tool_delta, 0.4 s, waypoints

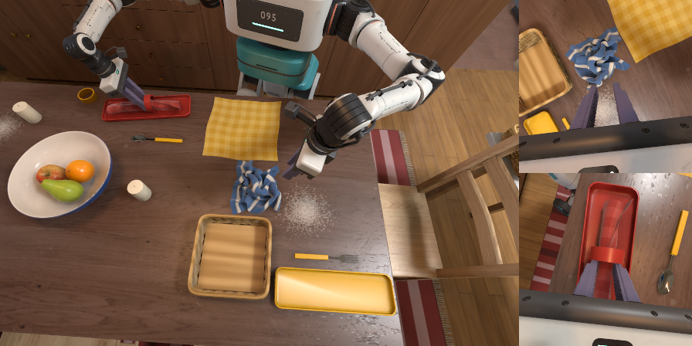R -419 720 628, 34 94 2, 7 0 -100, 27. L 91 573 283, -24 97 10, 38 0 93, 30. Base. Camera 754, 2 90 43, 100 -2 0

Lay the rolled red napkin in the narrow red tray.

R501500416500500500515 L500500500500500500500 B500500500
